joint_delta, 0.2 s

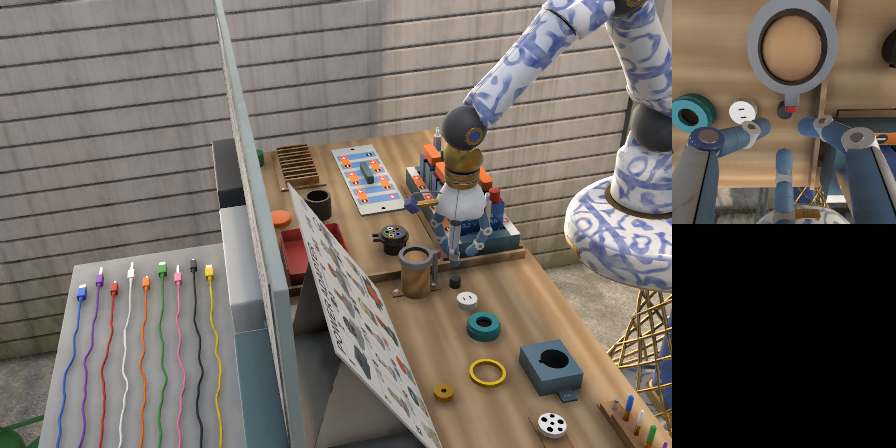R joints -20 26 -9 107 5 47 128, 490 95 80, 0 -1 -100, -49 -87 1, 32, tips 0 -24 146, 21 12 146, -20 12 146. Torso joints 532. Base. Camera 858 1107 838, -12 -83 -54, -98 17 -5

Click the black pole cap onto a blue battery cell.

R500503499507503487504499t500500500i501500500m500500500
